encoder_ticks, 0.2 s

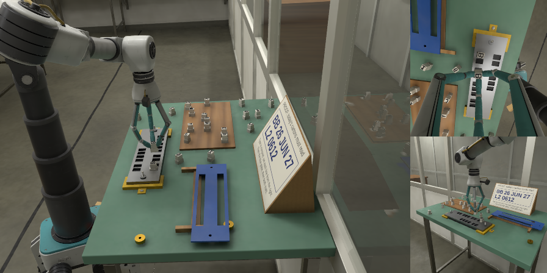R joints 67 82 -101 137 60 -72 -78, 338 -358 84, -1 -4 -100, -75 66 -2, 12, tips 0 -15 198, 13 7 199, -6 4 196. Torso joints 522. Base. Camera 188 -1366 680, 26 82 -50, 94 -33 -5
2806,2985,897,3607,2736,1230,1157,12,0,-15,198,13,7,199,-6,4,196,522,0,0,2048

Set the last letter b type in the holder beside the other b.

2788,3008,892,3587,2728,1252,1160,0,0,-4,195,1,-8,192,-3,1,195,522,0,0,2048
